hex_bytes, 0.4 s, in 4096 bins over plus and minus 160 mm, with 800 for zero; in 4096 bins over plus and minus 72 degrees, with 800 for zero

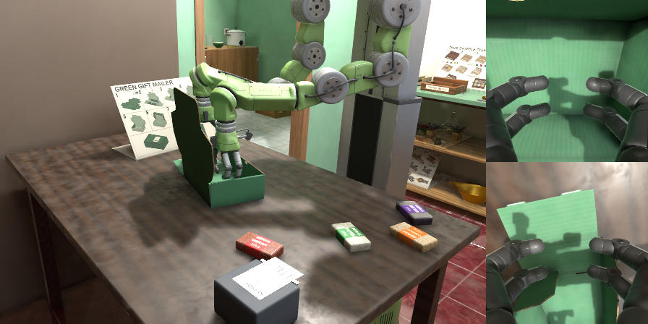R -136 469 1426, 2 100 -2, 96 -1 27, 49, tips 18 -32 132, 18 32 131, -18 32 131, -18 -32 131. L -45 488 1172, 1 100 -1, 42 -1 -91, 40, tips 18 28 131, 18 -28 131, -18 -28 131, -18 28 131. Base. Camera 544, 1 35 94, 100 -2 0

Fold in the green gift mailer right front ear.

8F891DA4180481274A9D28008008008008008008008008008008008007F7803A4F8078087FFAE9800800800800800800800800800800800800800800800
